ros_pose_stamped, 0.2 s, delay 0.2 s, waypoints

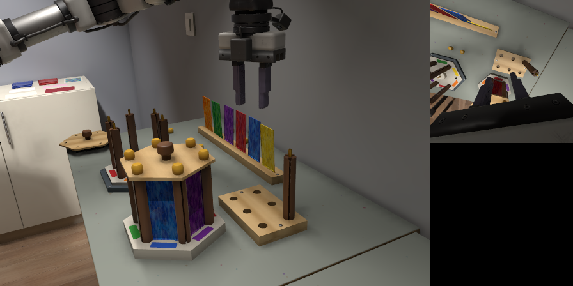R 800 -180 219, -1 0 -100, 61 -79 -1, 38. Base. Camera 551 -798 388, 25 90 -35, 96 -29 -5
pose: {position: {x: 0.8004, y: -0.1798, z: 0.2192}, orientation: {x: -0.946, y: -0.324, z: 0.003, w: 0.003}}
gripper: {position: 0.0384}
base: {forward: 0.0000, left: 0.0000, turn_left: 0.000}

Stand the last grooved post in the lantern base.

pose: {position: {x: 0.8252, y: -0.2708, z: 0.1992}, orientation: {x: -0.969, y: -0.248, z: 0.002, w: 0.001}}
base: {forward: 0.0004, left: 0.0003, turn_left: 0.000}
